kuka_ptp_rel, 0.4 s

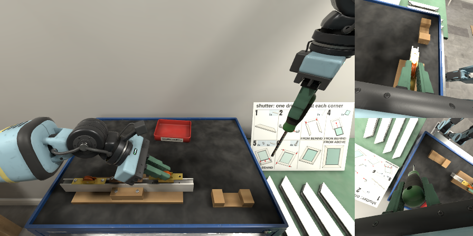R joints 123 51 -82 104 -70 111 -165, 408 -265 281, -1 -1 -100, -69 73 0, 33. L joints 87 48 -83 122 -83 45 -25, 372 35 97, 1 -76 -65, -100 1 -3, 12. Torso joints 502. Base. Head 0 38. Camera 120 0 480, 79 0 -61, 0 -100 0

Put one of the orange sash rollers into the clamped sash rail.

R: GRIP(1.4)
L: PTP_REL {A1 -1.10, A2 0.18, A3 -0.46, A4 -0.14, A5 -0.79, A6 -0.65, A7 -0.70}
L: GRIP(0.0)
